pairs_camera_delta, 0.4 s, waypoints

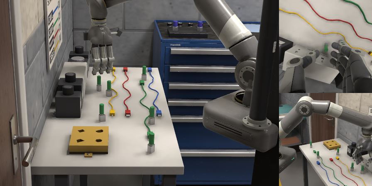R -168 -108 1933, -3 93 36, 42 34 -84, 34, tips 0 -30 176, 30 27 178, 0 27 178, -30 27 178. Base. Camera 1553, 3 -93 -36

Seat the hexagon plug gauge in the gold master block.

position x=-2 y=+39 z=+14 thumb thumb_x=+0 thumb_y=+0 thumb_z=-1 index index_x=+0 index_y=+0 index_z=+0 middle middle_x=+0 middle_y=+0 middle_z=+0 ring ring_x=+0 ring_y=+0 ring_z=+0 | base forward=+0 left=+0 turn_left=+0.0
